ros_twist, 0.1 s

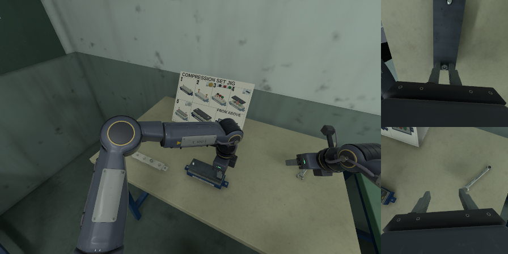R 444 -376 155, 56 5 -83, 9 -100 0, 68. L 446 -102 71, 0 0 -100, 90 -43 0, 20. Base. Camera 57 2 646, 76 4 -65, 5 -100 0

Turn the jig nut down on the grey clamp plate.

right_twist: {linear: {x: 0.000, y: 0.000, z: 0.000}, angular: {x: 0.00, y: 0.00, z: 0.00}}
right_gripper: {position: 0.068}
left_twist: {linear: {x: -0.005, y: 0.001, z: 0.001}, angular: {x: 0.00, y: 0.01, z: 0.23}}
left_gripper: {position: 0.020}
cmd_vel: {linear: {x: 0.000, y: 0.000}, angular: {z: 0.00}}
